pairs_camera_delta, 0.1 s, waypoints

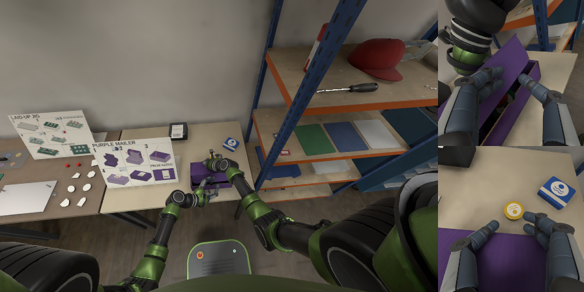R -41 77 1042, -9 -19 98, 96 -26 4, 40, tips 0 -29 146, 12 28 146, -12 28 146. L -22 197 907, 57 -46 68, 60 80 3, 22, tips 0 21 145, 12 -20 146, -12 -17 146. Base. Head -6 56. Camera 991, 0 -56 -83

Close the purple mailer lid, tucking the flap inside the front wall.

R: position x=+1 y=+2 z=-1 rotation rx=+7.3 ry=-0.7 rz=-0.1 grip=-1 thumb thumb_x=+0 thumb_y=+0 thumb_z=-1 index index_x=+0 index_y=+0 index_z=+0 middle middle_x=+0 middle_y=+0 middle_z=+0 | L: position x=+0 y=+10 z=+14 rotation rx=+2.6 ry=+1.5 rz=-1.3 grip=+3 thumb thumb_x=+0 thumb_y=-1 thumb_z=-1 index index_x=+0 index_y=+0 index_z=+0 middle middle_x=+0 middle_y=-5 middle_z=+2 | base forward=+0 left=+0 turn_left=+0.0
